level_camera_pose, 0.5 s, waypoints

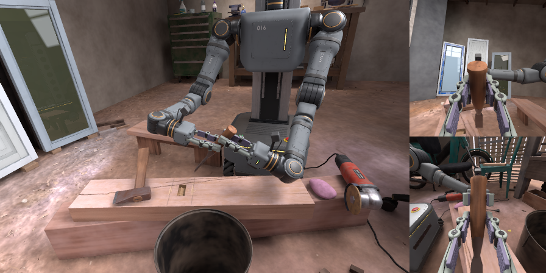R 23 345 663, 92 26 -30, -33 9 -94, 32. L 53 317 649, -86 -44 27, 34 -9 94, 31. Camera 741, -2 43 90, 100 5 0
R506586416592526470467509406032 L513579412414456527534491594031

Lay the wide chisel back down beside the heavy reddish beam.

R506586416592526470467509406000 L513579412414456527533492594058
